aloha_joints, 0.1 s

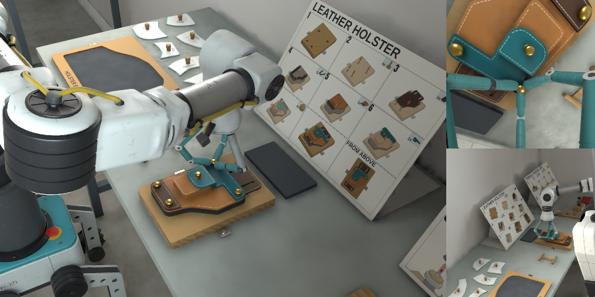R joints 66 85 -71 107 -88 77 100, 426 -380 17, -3 15 -99, -17 97 16, 9, tips 0 -10 165, 10 6 167, -10 6 167. Torso joints 248. Base. Camera 91 -1044 704, 36 67 -64, 88 -47 0
[1.155, 1.479, -1.243, 1.861, -1.528, 1.349, 1.750, 0.05, 0.000, -0.010, 0.165, 0.010, 0.006, 0.167, -0.010, 0.006, 0.167, 0.248, 0.000, 0.000, 0.000]

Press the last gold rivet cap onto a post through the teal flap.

[1.135, 1.492, -1.248, 1.819, -1.441, 1.316, 1.673, 0.00, 0.000, -0.003, 0.161, -0.001, 0.000, 0.161, 0.000, 0.000, 0.160, 0.248, 0.000, 0.000, 0.000]
